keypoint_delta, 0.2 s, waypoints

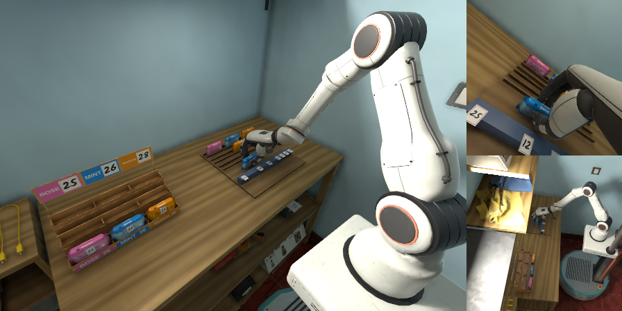R 103 619 836, -15 97 17, -68 -23 70, 30, tips 22 41 176, 33 92 178, 9 92 178, -14 57 93, -31 55 84. Base. Camera 1493, 2 59 81, 100 -4 0

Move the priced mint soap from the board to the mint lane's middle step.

R500500500494498506506502494t500504500i500494500m500495500r500500500l500500500 B500500500
